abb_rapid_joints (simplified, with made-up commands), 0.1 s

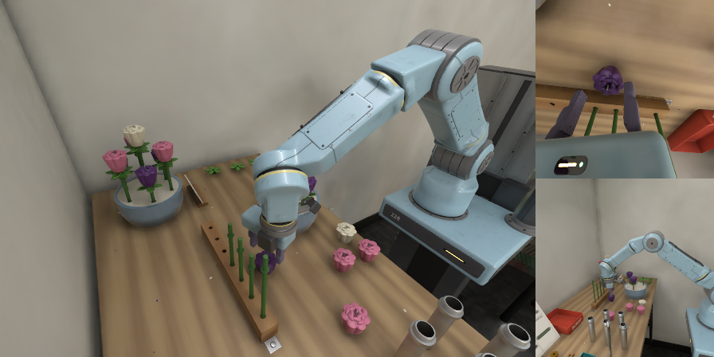R joints -3 47 -8 79 -13 68 -45, 656 -24 67, -6 -2 -100, -35 94 0, 58. Torso joints 503. Base. Camera 870 260 482, -45 -71 -54, -85 52 3
MoveAbsJ [-3.0,46.8,-8.5,78.9,-13.1,67.9,-44.8], v10, fine, tool0;
g_MoveTo 57.6;
Set_torso [503.2];
Set_base [0.0,0.0,0.0];

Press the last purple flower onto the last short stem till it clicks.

MoveAbsJ [-2.5,48.2,-7.9,79.3,-12.1,65.3,-44.7], v80, fine, tool0;
Set_base [0.0,0.2,0.0];
